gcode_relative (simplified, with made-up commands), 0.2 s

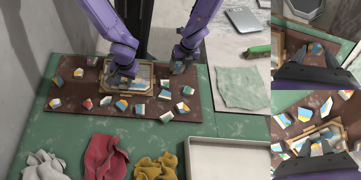R 478 -4 63, 0 0 -100, -25 -97 0, 36. L 368 229 43, 0 0 -100, -11 99 0, 64. Camera 859 32 704, -48 1 -88, -6 100 5

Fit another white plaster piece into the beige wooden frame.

T1 G91 G1 X1.8 Y-0.4 Z-2.8 A0.0 B0.0 C0.0 S26.5
T2 G91 G1 X-0.2 Y-0.1 Z-3.7
